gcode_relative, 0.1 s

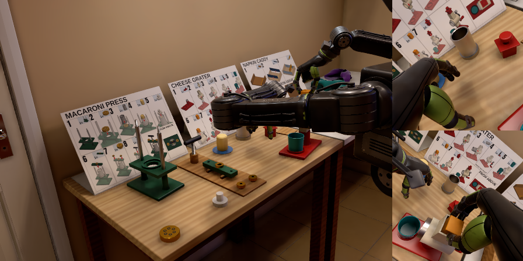R 513 -70 234, -7 12 -99, 89 46 0, 26, tips 15 24 124, 24 66 126, 6 66 125, -10 43 56, -22 42 51. L 561 104 86, 4 -14 -99, -98 -20 -1, 79, tips 15 0 124, 23 -94 125, 6 -93 126, -10 -40 66, -22 -39 59. Base. Camera -495 843 611, 85 -38 -36, -43 -90 -8

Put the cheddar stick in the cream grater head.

T1 G91 G1 X-0.2 Y-0.4 Z0.8 A0.0 B0.0 C0.0 S11.6
T1 M100 (thumb) 0.5 -5.9 1.9
T1 M100 (index) 0.5 2.6 1.3
T1 M100 (middle) 0.3 2.7 1.3
T2 G91 G1 X0.0 Y0.0 Z0.0 A0.0 B0.0 C0.0 S64.1
T2 M100 (thumb) -0.1 -11.4 0.1
T2 M100 (index) 0.1 10.9 0.0
T2 M100 (middle) 0.0 10.2 0.0
